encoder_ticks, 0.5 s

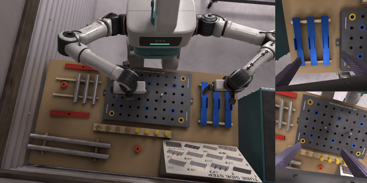R joints 134 32 -105 93 -53 98 -121, 417 -142 1095, 0 0 -100, 0 100 0, 128. L joints 119 66 -97 115 109 -103 -130, 377 307 996, 0 0 -100, 0 -100 0, 128. Torso joints 289. Base. Camera 647 -102 2110, -24 -1 -97, -1 100 -1
3575,2407,853,3104,1450,3160,669,128,3402,2802,948,3351,3292,873,569,128,289,0,0,2048

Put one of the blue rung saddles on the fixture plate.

3574,2404,853,3102,1449,3161,670,128,3402,2805,949,3354,3292,873,568,128,289,4,0,1997
